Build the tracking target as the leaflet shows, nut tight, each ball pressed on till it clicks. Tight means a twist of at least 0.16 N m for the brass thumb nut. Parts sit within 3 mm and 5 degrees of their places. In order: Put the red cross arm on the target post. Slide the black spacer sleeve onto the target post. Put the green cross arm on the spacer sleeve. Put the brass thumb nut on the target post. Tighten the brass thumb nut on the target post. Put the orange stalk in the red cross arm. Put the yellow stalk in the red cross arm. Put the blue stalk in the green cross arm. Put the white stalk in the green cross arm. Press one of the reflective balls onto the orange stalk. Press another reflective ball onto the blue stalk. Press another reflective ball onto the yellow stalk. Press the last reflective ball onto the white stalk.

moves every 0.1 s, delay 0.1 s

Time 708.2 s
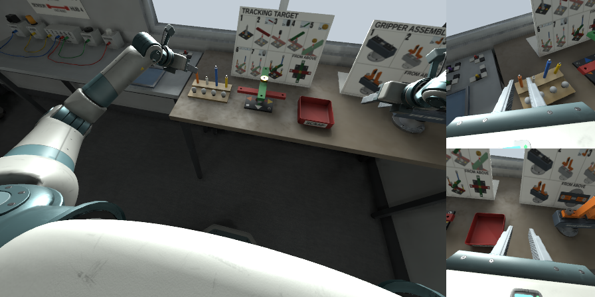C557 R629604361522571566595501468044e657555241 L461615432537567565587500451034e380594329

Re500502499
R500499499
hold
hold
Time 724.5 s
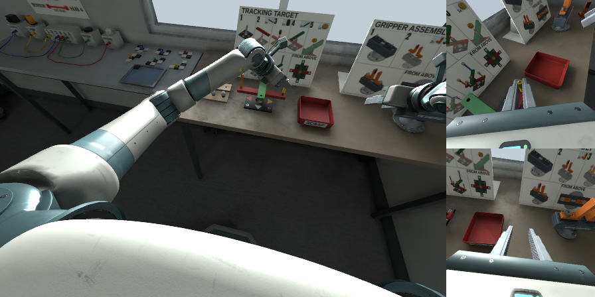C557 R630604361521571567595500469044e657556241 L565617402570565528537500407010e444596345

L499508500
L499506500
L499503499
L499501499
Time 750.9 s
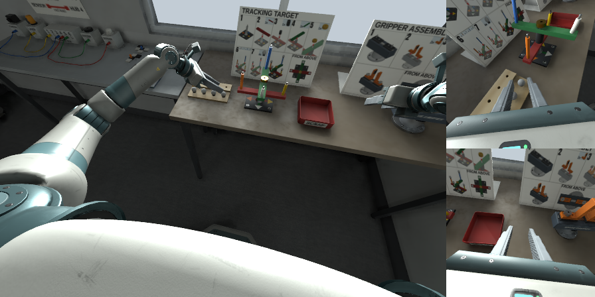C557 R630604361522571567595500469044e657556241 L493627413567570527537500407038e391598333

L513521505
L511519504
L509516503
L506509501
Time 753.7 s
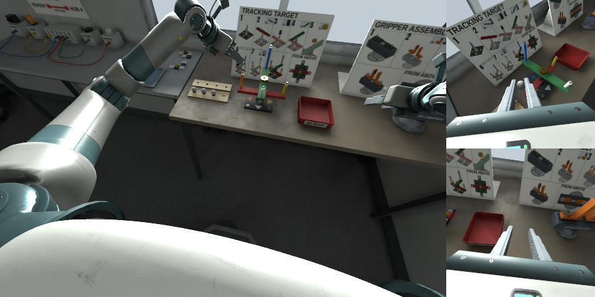C557 R630604361522571567595500469044e657556241 L515592415557570544561500421022e412583348

L511506496
L504512498
L500511499500499500500
L499506499
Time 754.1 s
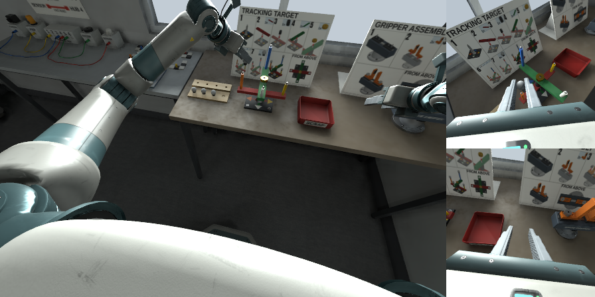C557 R630604361521571567595500469044e657556241 L520594414556569545563500422022e414585348

hold
hold
L499499499
hold
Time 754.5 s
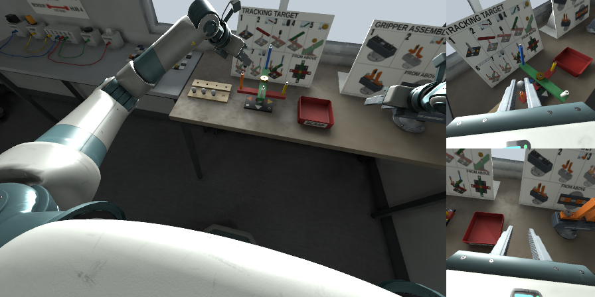C557 R630604361521571567595500469044e657556241 L520596414555570546564500423022e414585348

hold
L495503499
L492507498
L492511498
L495512499
L498511499
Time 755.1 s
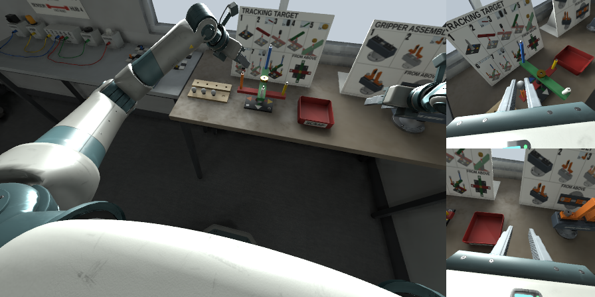C557 R630604361521571567595500469044e657556241 L518599414555570546564500423022e412587347

L499511499
L499509499
L499507499
hold
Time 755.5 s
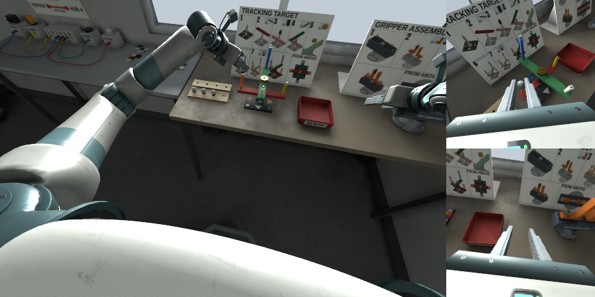C557 R630604361521571567595500469044e657556241 L518602413555570546564500423022e412589346

hold
hold
hold
L499504499
L499508499
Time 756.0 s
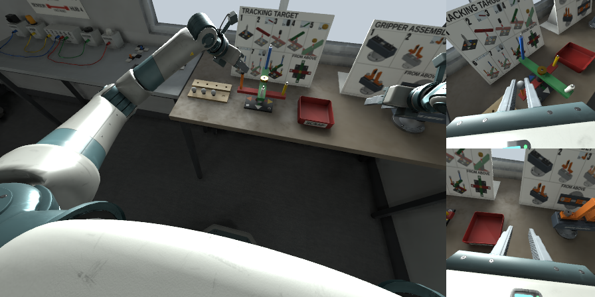C557 R630604361521571567595500469044e657556241 L518603414555570546564500423022e412589345

L499511499
L498512499
L499513499
L499514500
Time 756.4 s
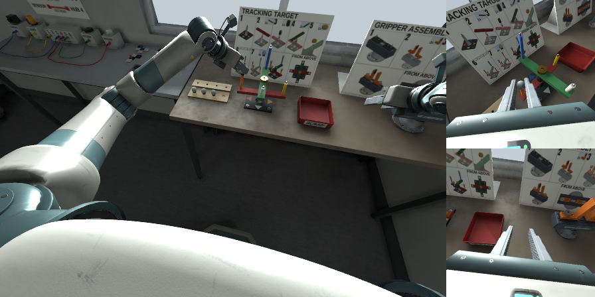C557 R630604361521571567595500469044e657556241 L518604414556568547564501423022e411591345

hold
L499512500
L499508499
L499503499
L500500499
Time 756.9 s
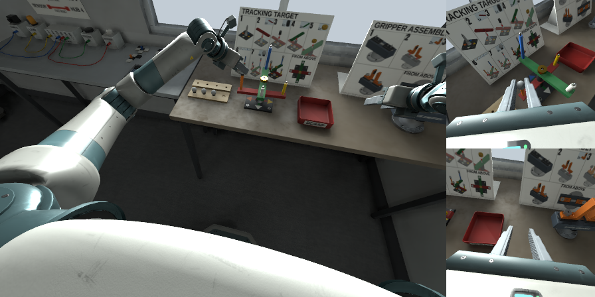C557 R630604361521571567595500469044e657556242 L518604414556568547564500423022e411591345

L500497499
L499497499
hold
hold
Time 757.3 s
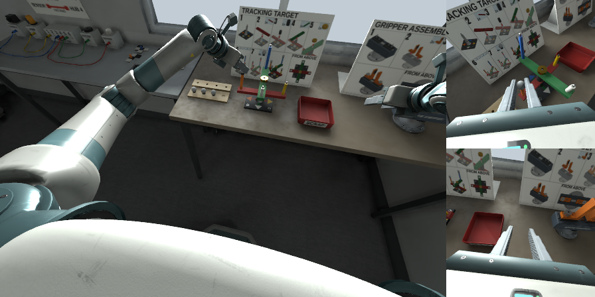C557 R630604361521571567595500469044e657556241 L518604414555569546564500423022e412590345

hold
hold
hold
L499499499500500500517
hold
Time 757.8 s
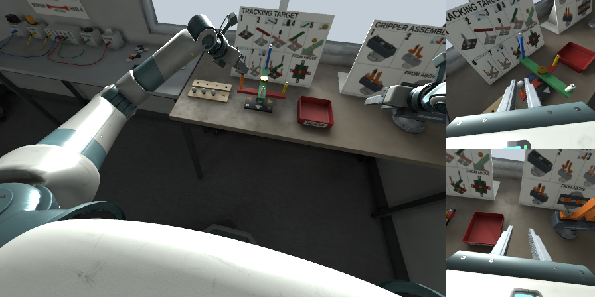C557 R630604361521571567595500469044e657556241 L518604414555570546564500423022e412590345

hold
hold
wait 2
L493491494
L486484489
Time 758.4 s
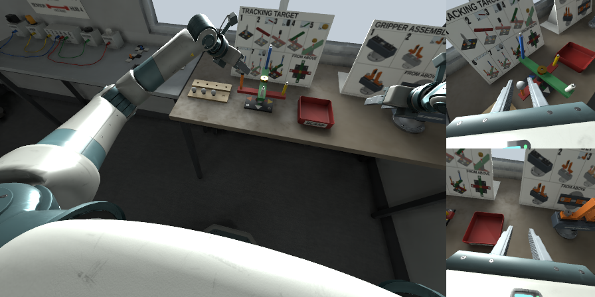C557 R630604361521571567595500469044e657556241 L518603413555570546564500423039e411590345

L480480485501499500500
L477483484501497500500
L473495482500494499500
L468509483500491499500
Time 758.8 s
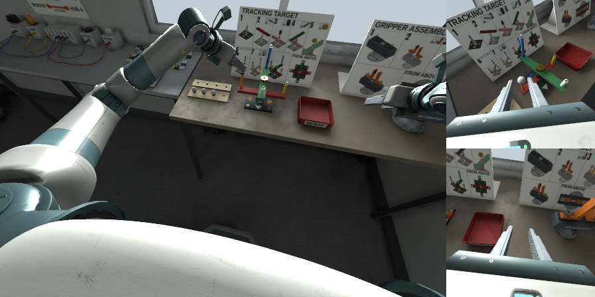C557 R630604361521571567595500469044e657556241 L511598408554569548566501425039e405588344

L462525485501488499500
L458536490501485499500
L455543499501483499500
L455545508502482498500
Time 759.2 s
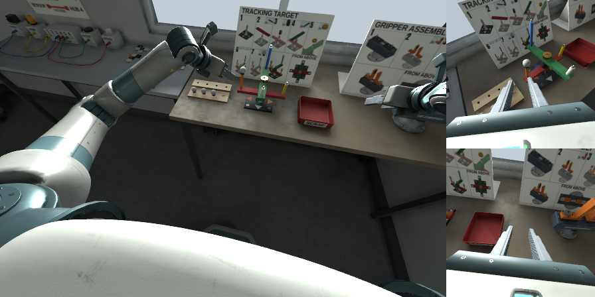C557 R630604361521571567595500469044e657556241 L497608405546568557577500437039e394596336

L457543514502482499500
L461540517502483499500
L470532515501486499500
L480524512501490499500
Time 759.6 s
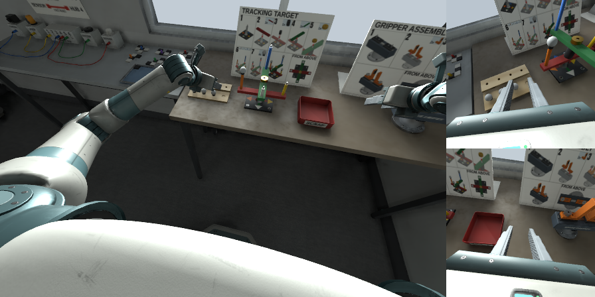C557 R630604361521571567595500469044e657556241 L486621410537566565587500451039e390602330

L489513507501494500500
L495506503
hold
hold
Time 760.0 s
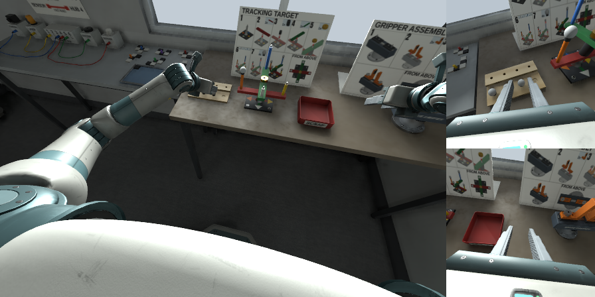C557 R630604361521571567595500469044e657556241 L482626413532566568590500457039e389606327

hold
L501506504
L502513509
L504519512
L505519512
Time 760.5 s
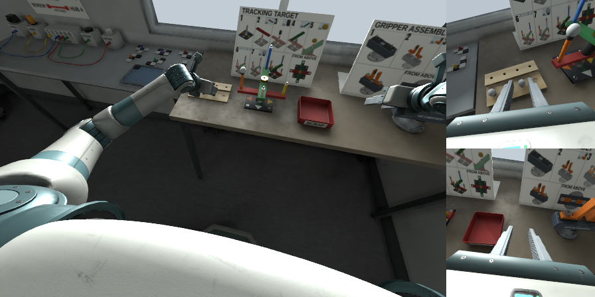C557 R630604361521571567595500469044e657556241 L483629415532566568591500458039e391607327

L504518511
L503515509
hold
L501504502
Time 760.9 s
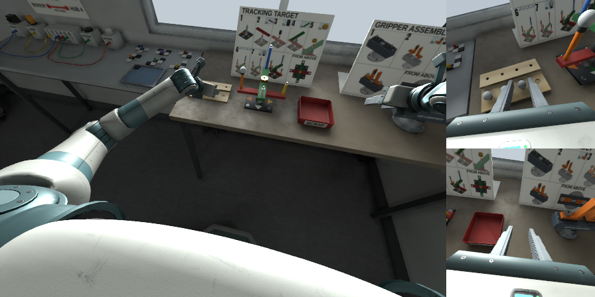C557 R630604361521571567595500469044e657556241 L484635418532566568591500457039e393609327

hold
hold
hold
L501499499
L502499499
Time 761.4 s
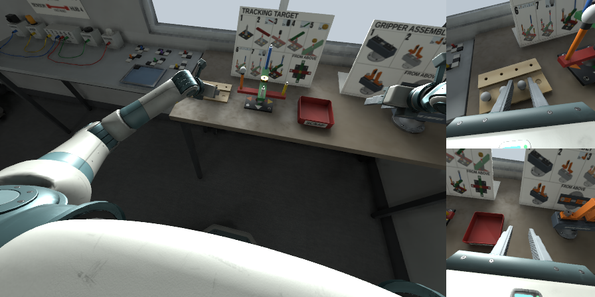C557 R630604361521571567595500469044e657556241 L484636419532566568591500457039e393609327

hold
hold
hold
hold
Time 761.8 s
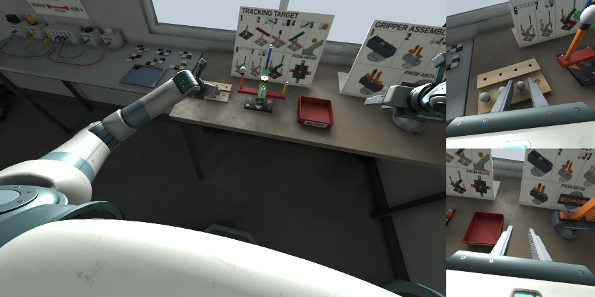C557 R630604361521571567595500469044e657556241 L485636419532566568591500458039e394609327

hold
L499499499500500500461
hold
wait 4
L500490500
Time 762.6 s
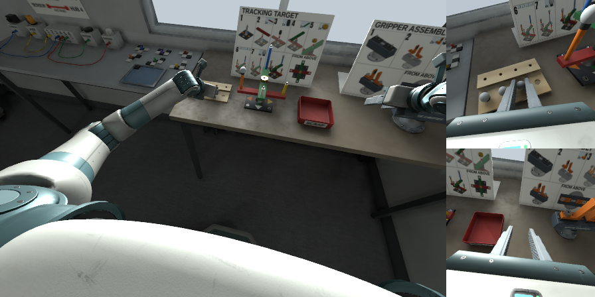C557 R630604361521571567595500469044e657556241 L485636419532566568591500457023e394609327

L502481500
L509468503500502500500
L518460506500504500500
L526452511500506500500
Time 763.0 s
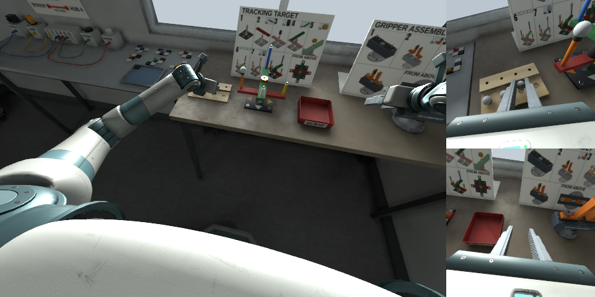C557 R630604361522571567595500469044e657556241 L487629419533566568590500457023e395608329

L532449515500507500500
L536447518500508500500
L537447519500508500500
L539447520501509499500
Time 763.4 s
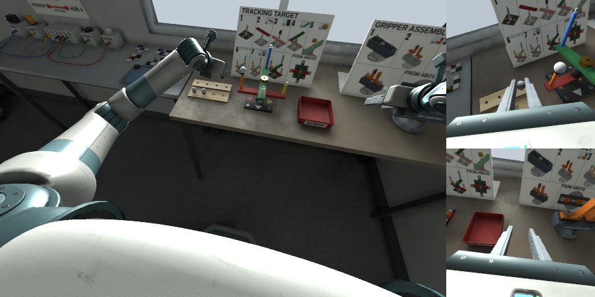C557 R630604361522571567595500469044e657556241 L498613425538566565586500449023e403599338

L540448519501509499500
L543450517501509499500
L546453513500509500500
L550455508500509500500
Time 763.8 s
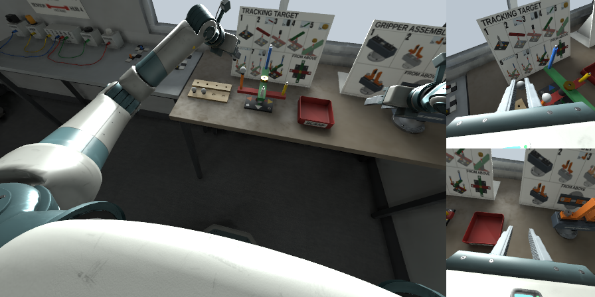C557 R630604361522571567595500469044e657556241 L514594431546566560580500440023e419586348

L552456504501509500500
L554458500501510500500
L554461498501510500500
L552466496500510500500
